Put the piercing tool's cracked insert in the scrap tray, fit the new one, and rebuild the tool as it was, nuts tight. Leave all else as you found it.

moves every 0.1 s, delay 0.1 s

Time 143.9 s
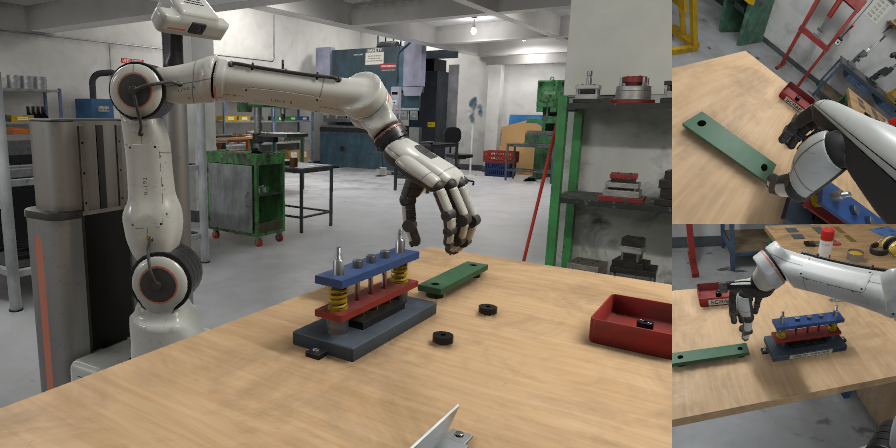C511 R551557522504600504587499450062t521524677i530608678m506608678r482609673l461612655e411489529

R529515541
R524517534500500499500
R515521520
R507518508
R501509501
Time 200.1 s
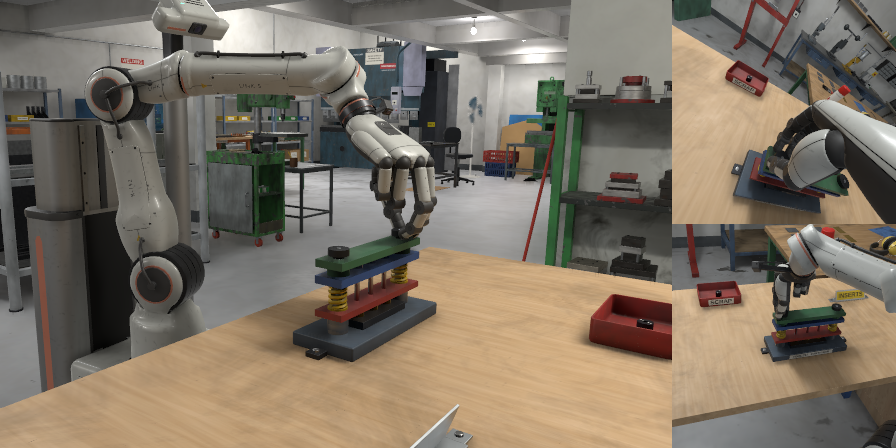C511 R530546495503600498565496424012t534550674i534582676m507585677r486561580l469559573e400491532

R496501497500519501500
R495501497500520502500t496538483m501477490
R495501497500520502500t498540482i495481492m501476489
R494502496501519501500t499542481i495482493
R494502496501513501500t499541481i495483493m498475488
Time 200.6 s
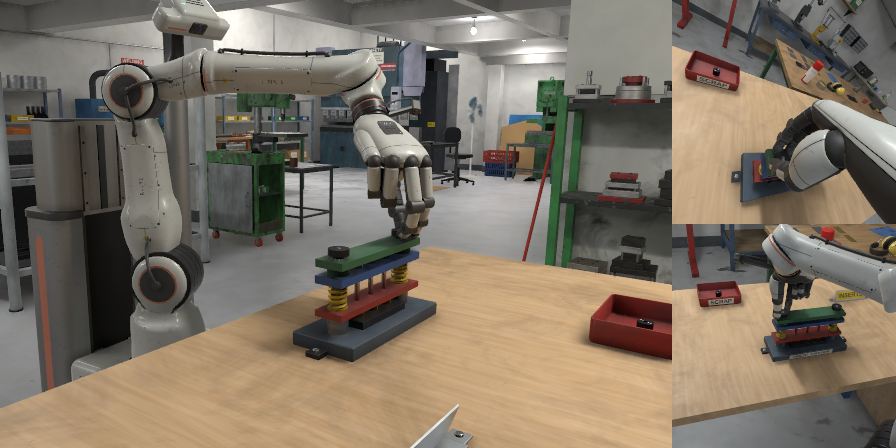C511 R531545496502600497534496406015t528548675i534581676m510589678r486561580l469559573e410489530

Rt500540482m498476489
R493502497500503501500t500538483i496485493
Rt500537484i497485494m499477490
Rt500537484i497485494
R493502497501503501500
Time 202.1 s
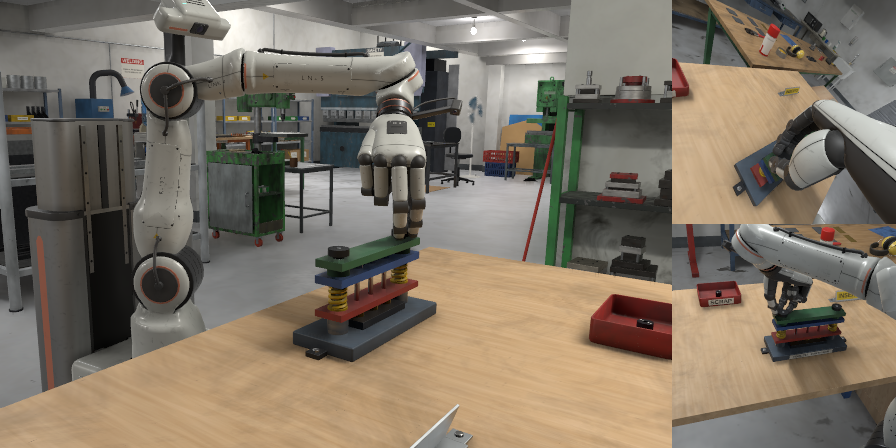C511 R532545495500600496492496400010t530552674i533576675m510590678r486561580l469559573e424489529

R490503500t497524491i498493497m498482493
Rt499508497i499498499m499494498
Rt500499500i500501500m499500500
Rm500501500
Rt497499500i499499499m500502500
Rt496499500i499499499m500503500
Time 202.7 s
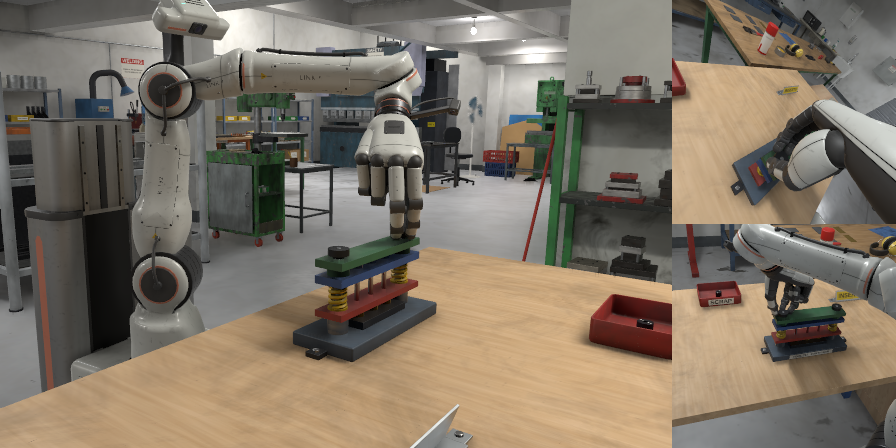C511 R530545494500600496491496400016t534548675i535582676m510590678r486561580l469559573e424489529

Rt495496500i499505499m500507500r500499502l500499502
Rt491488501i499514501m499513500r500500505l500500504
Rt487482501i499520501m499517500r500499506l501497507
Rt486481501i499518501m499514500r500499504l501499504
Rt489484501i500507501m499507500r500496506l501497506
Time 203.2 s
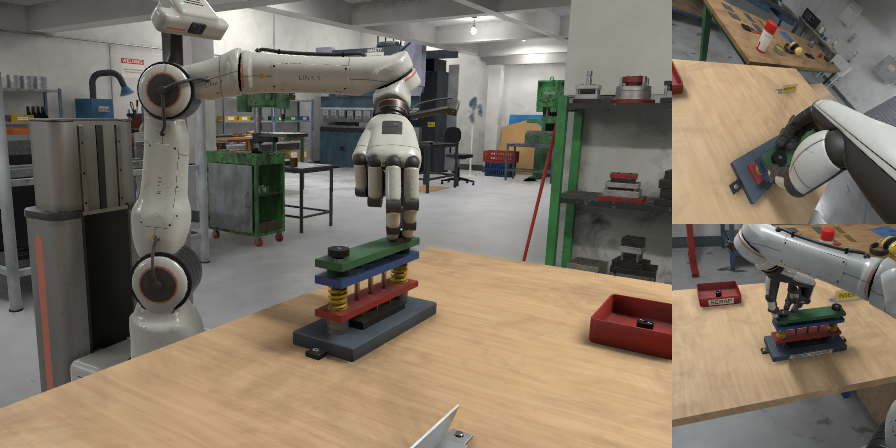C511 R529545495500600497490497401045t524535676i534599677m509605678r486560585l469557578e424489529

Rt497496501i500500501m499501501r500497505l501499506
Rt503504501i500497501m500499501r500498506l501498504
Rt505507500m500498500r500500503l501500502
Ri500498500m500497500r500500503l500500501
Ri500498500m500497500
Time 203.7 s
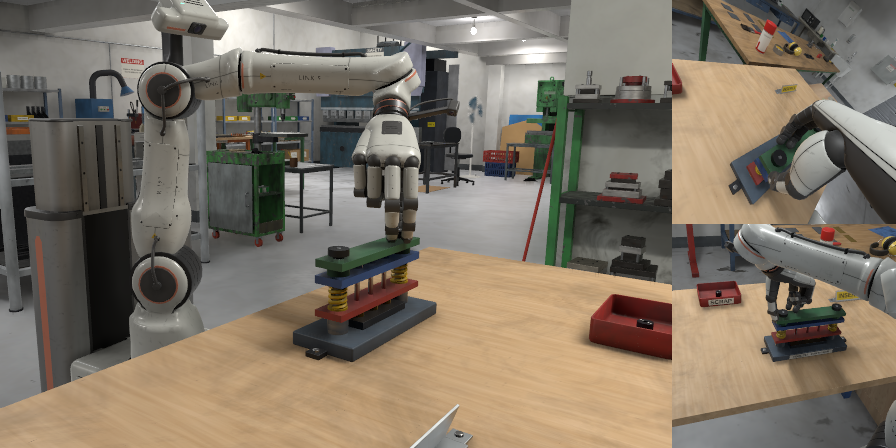C511 R529545494499600496490496401052t521531676i533603678m509605678r486557593l470555584e424489529

Rm500497500
Rm500497500
R499500500i500497499
R499491500
R499479500501499500500
R498467499501496499500i500501500
R498462498501491500500
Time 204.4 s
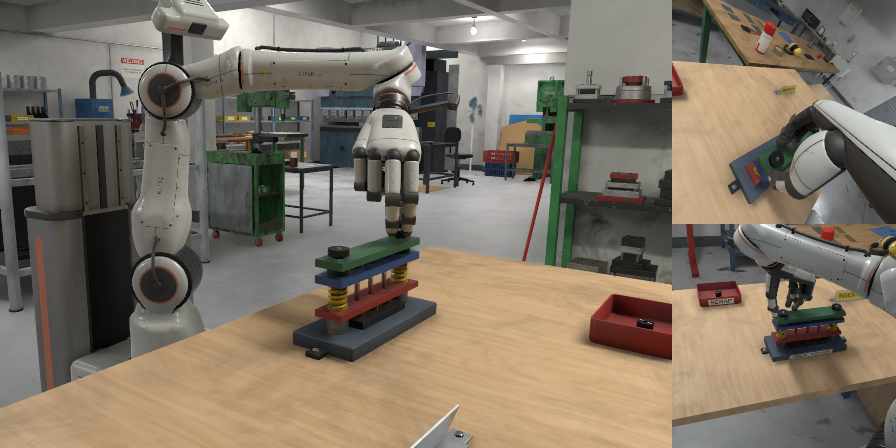C511 R529540495499600497491497400048t521531676i533600677m508602678r486557594l469555585e424489529

R496466496501483500500
R495474495500476500500
R494479494500473499500
R495481494501471499500
R495482493501471499500
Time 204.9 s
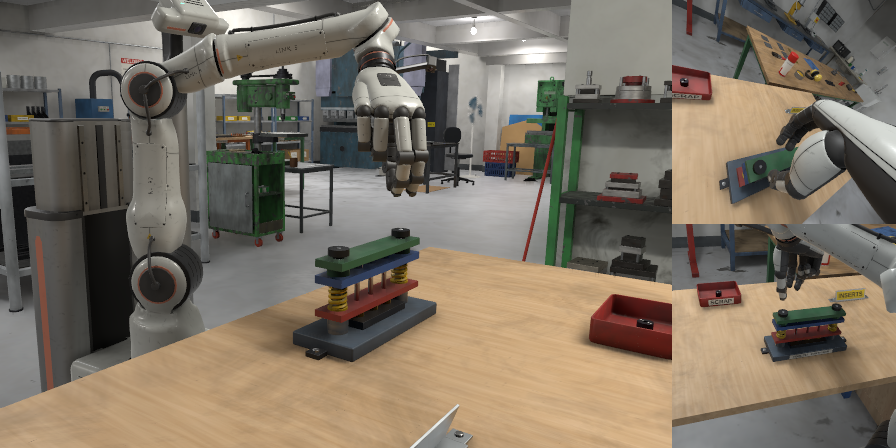C511 R528524493499600498530499404049t521532676i533601678m508602678r486557594l469555585e412489530

R495482494500471499500
R495483494500472499500
R495483494500472498500
R496486495501477498500
R497489497500484499500
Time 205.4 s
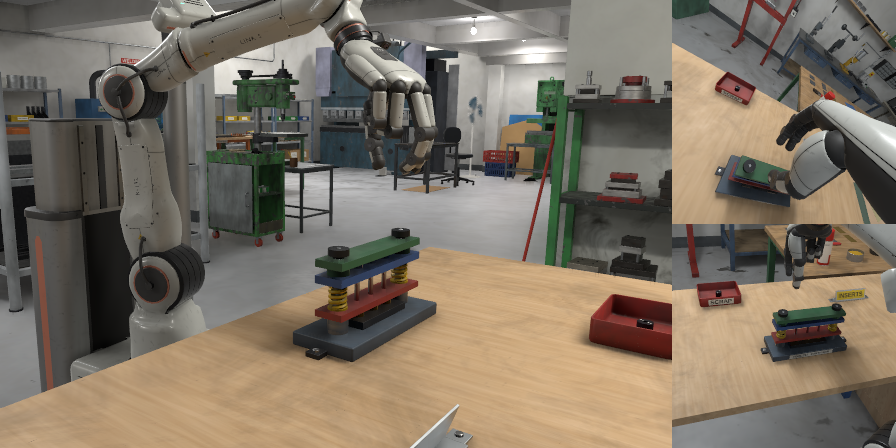C511 R526516490499600499571500430049t521532676i533601678m508602678r486557594l469555585e405490533

R499495498500491499500
hold
hold
hold
R499499500
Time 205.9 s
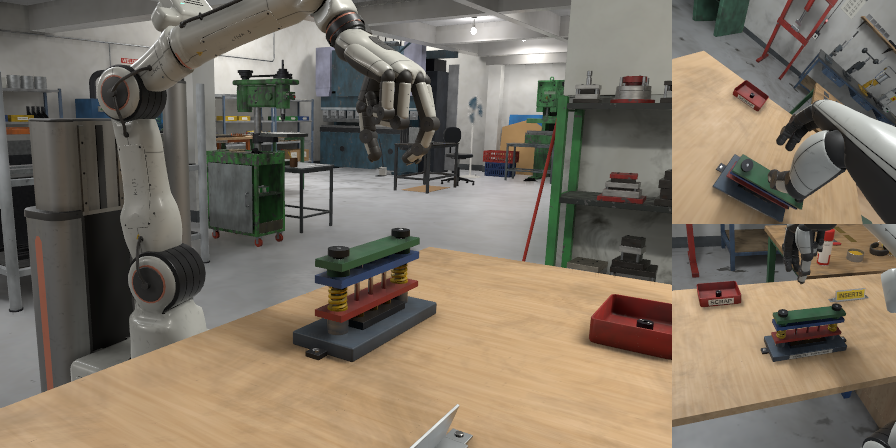C511 R525513489500600500581500442049t521532676i533601678m508602678r486557594l469555585e404490534

hold
hold
hold
hold
hold
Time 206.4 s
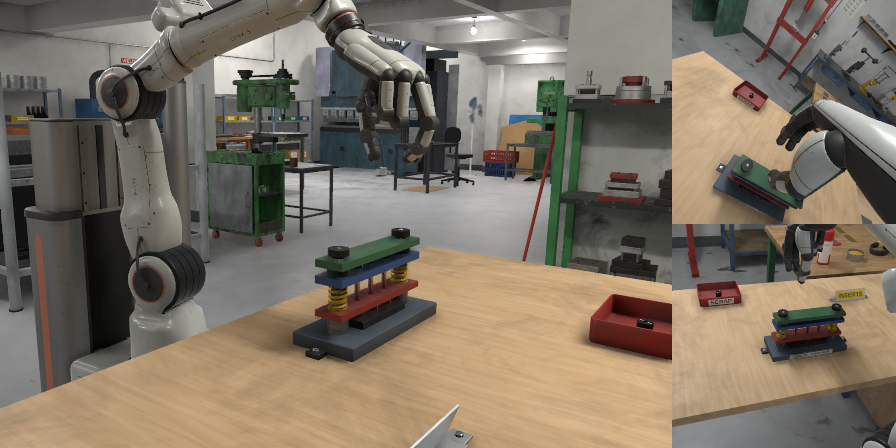C511 R525513489500600500581500442049t521532676i533601678m508602678r486557594l469555585e404490534

hold
hold
hold
hold
hold
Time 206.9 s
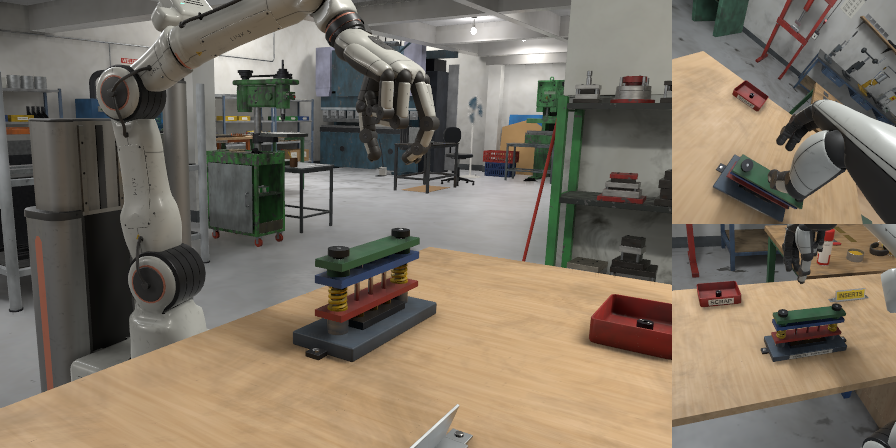C511 R525513489500600500581500442049t521532676i533601678m508602678r486557594l469555585e404490534

done
